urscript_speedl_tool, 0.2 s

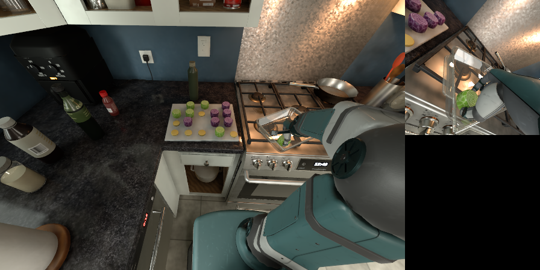R 370 529 417, 15 99 -4, 29 0 96, 24, tips 16 20 124, 15 73 125, 6 44 64. Base. Head 0 50. Camera 1539, 0 77 64, 100 0 0

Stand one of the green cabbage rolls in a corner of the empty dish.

speedl(in_tool([0.009, 0.001, 0.063, 0.00, 0.00, 0.00]), a=5)
rq_move(231)
set_thumb([0.003, 0.000, 0.005])
set_index([0.000, 0.000, 0.000])
set_middle([0.000, 0.000, 0.000])
set_base([0.000, 0.000, 0.00])
set_head([0.00, 0.00])
